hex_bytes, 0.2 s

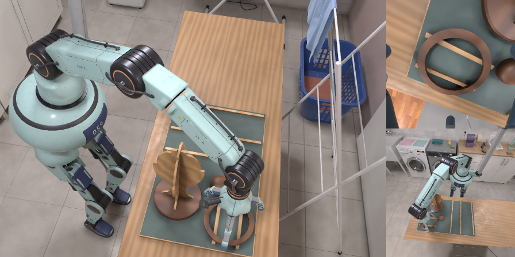R 156 1041 445, -1 100 -4, 25 4 97, 142, tips 0 -96 138, 83 48 138, -83 48 138. Base. Camera 1977, 4 81 59, 100 -5 0

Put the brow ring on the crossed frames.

7F38418B17A881B822000800800800800800800800800800800800800
